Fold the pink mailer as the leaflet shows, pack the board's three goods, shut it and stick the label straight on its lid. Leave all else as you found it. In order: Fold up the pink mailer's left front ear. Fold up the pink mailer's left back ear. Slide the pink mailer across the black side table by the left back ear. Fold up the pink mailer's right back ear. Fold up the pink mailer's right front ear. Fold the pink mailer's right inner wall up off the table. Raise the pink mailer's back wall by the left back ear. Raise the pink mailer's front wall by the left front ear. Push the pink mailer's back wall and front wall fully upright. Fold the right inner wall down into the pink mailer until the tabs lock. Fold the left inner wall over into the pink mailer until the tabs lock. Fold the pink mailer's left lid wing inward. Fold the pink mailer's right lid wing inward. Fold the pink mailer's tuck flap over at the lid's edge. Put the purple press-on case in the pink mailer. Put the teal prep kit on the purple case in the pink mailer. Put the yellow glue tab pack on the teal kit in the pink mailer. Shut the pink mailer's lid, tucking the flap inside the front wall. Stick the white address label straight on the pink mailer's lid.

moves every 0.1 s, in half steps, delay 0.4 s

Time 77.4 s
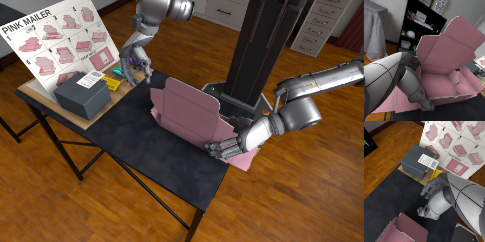C551 R475616382527587458416543535036t514525634i526577635m507577635r489543571e493587478 L536633348427551545550495587104t509511631i525383632m507385633r489385631e659587392

R499498503 Lt494489501m500505501
Lt494489501
Lt494489501
Lt494489501m499505501
Lt494489501
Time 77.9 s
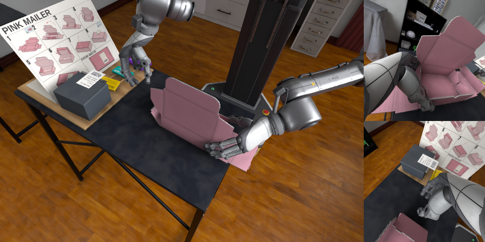C551 R475616382527587458416542535036t514525634i526577635m507577635r489543571e493587479 L536633348427551545550495587104t509511631i525384632m507385633r489386631e659587392

Lt493488501
R508512503498500496500 Lt493488501
R517532503493500490500 Lt493488501
R529532496493500490500 Lt493488501
R536516483 Lt493488501r501505501
R545500473 Lt493488501m499506501
R552492470498500501500e521500468 Lt493488501i500507502
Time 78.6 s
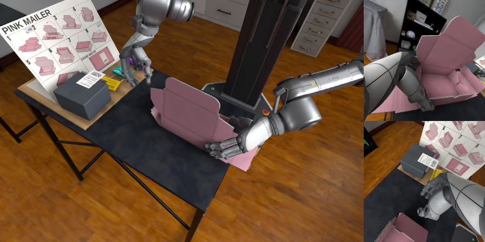C551 R477619382529585457418545534036t514525634i526577635m507577635r489543571e494588480 L536633348427551545550495587104t509511631i525384632m507385633r489386631e659587392

R558490467495500502500e522500470 Lt493487501r500504501
R555494466494500501500 Lt493487501
R539498475 Lt493487501
R519500489497500499500 Lt493487501
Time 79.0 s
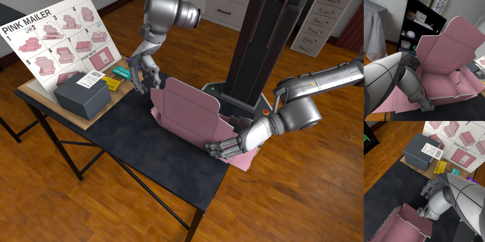C551 R485621377531584455419548533036t514525634i526577635m507577635r489543571e499589476 L536633348427551545550495587104t509511631i525384632m507385633r489386631e659587392

R504498500 Lt493487501
Rt500500501 Lt493487501
Lt493487501
Lt493487501
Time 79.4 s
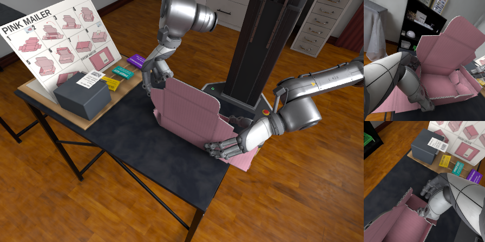C551 R493620372531583453418548532036t514525634i526577635m507577635r489543571e503590473 L536633348427551545550495587104t509511631i525385632m507385633r489386630e659587392

L501498502500500500500t493487501
Lt493487501
Rt500500499 Lt493487501
Lt493487501
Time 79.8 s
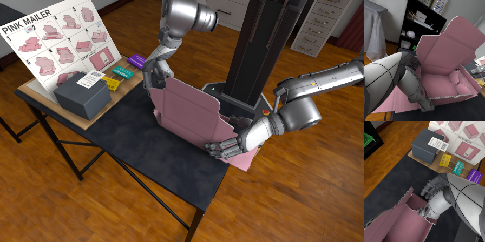C551 R493620372531582452418549531036t514525635i526577635m507577635r489543571e503590473 L536633348427551545550495587104t509511631i525385632m507385633r489386630e659587392

R503500501 Lt495490501i499505502m499505501r500503501
R515508493500500504500 Lt498497501i500502501m500502501r500501500
R526516486502502508500 Lt500501500i501500500m500499500r500499500
R532522483504504514500t500499501e508492474 Li500500499m500499499
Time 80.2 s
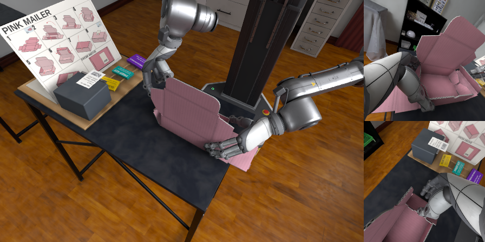C551 R493620372531582452418549531036t514525634i526577635m507577635r489543571e503590473 L536633348427551545550494587104t509511631i525385632m507385633r489386630e659587392

R529528487509506516500e497484470 Lt500499499r500499499
R518530492512506517500e502482466
R510530493516508517500t500501500e515484460
R505526496520508519500
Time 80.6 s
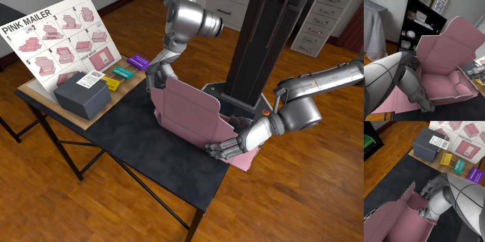C551 R497623369526585453417544533037t514524634i526577635m507577635r489543571e505590470 L536633348427551545550494587104t508513631i525383632m507384633r489385630e659587392

R502526499522508519500 Lt500498501
R500522500524508520500t500502500 Lt499501500i500498499m499500500r500499500
R498520501525508521500 Lt499497501i500499500m499502500r500501501
R498516501525506521500 Lt499497501m499502500
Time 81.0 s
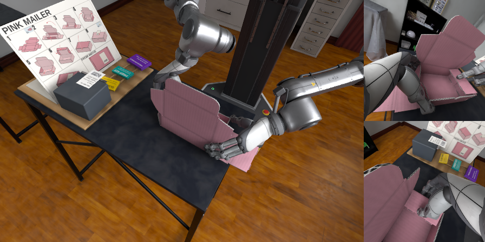C551 R499630368513592462414529542037t514524635i526577635m507577635r489543571e507587463 L536633348427551545550495587104t509513630i525382631m508383633r489384629e659587392

R498514501521506521500t500501499 Lt499496501i500502501r500502501
R497510503514504516500t500501499 Lt499499500r500501500
Rr501500503 Lt499501500i501501501m500501501
Rr501500503 Lt499502499i501500500
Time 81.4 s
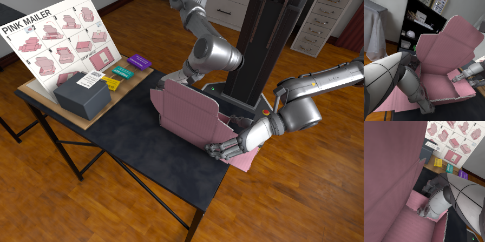C551 R499634368497598479414508549036t514525635i526577635m507577635r489543570e513582454 L536633348427551545550495587104t508514630i524380630m507383632r489384630e659587392

Rt500503500r501500504 Lt499501499r500499500
Rr500500504 Li500501501
Lt500499501m499502501
Rt501503500r499500504 L499496503r500501500
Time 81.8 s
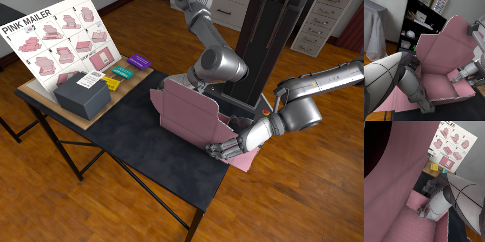C551 R498635369490598485414499551037t514523634i526577635m507577635r490543569e515581450 L536633348427551545550495587104t508515629i525380630m507382633r489384630e659587392

L498496505
Rt501503500r500500505 Lt500499500i501501500
Lm500501500
Rt501504500
hold
R502510504501500502500t500501500i500497500m500497500r500500502 Lm500501500
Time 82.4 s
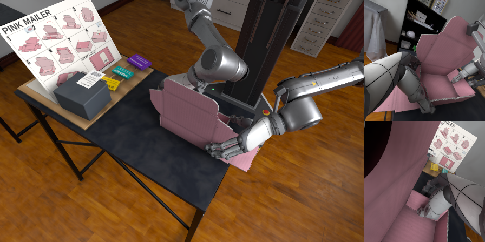C551 R498634369490598485414499551037t514524634i526577635m507577635r489543570e515581450 L536633348427551545550495587104t508515630i524379630m506383633r489384629e659587392

R508510503503502503500i500495500m500495500r500500501 Li499500500m500500501
R512510503504502505500m500495500 Lt500501500i500499500m500499500r500499500
R512510503t500500499i500495500m500495500 Lt500502499i500499499m500499499r500499499
R510508502498500501500i500495500m500495500 Li501499499r500498499
R506510504495500498500i500495500m500495500 Lt500502499i501499499m500498499r500498499
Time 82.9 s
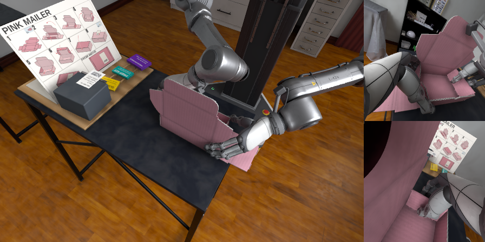C551 R498634369489599487414498551034t514524634i526574635m507574635r490544570e516580449 L536633348427551545550494587104t508515630i524379630m507382633r489383629e659587393

R504510505493500494500t500500501i500495500m500495500 Lt499505498i501495496m500495497r500495497
R503510505491500489500t500500501i500495500m500495500 Li502494496m500493495r500493495
R499508507489498485500i500495500m500495500 Lt500504498i502495496m500495496
R497506508485498482500i500495500m500495500e474514530 Li502497498m500498498
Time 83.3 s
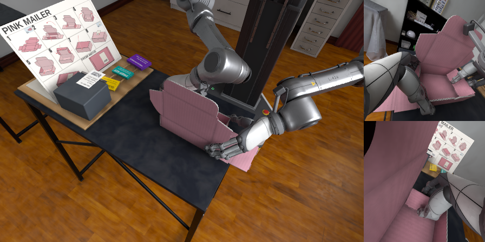C551 R499634369489599488414497551028t514524634i526568635m507568635r489544570e517580449 L536633348427551545550494587104t508517629i523377629m507381632r489381628e659587393

R495506509485496482500i500495500m500495500 L499496503497500499500
R493504510485496481500t501510498i499497499m500497498 Lt500501500i501500500
R494504507486496484500t503525494i498492496m499492495r500501499 Li501501501
Rt504537488i497487494m499487492r500500497 Li501502501
